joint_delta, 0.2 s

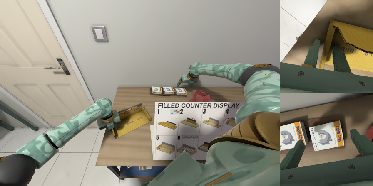R joints 98 80 -114 64 109 -54 30, 467 -694 91, 33 -19 -92, -50 -87 0, 95. L joints 71 -1 -84 70 96 -104 98, 467 -59 22, 0 -1 -100, -8 -100 1, 28. Torso joints 319. Base. Head -33 42. Camera 144 -46 562, 63 -41 -67, -54 -84 0

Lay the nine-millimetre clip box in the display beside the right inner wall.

R451478493475511557479500 L500500500500500500500500 B500500500
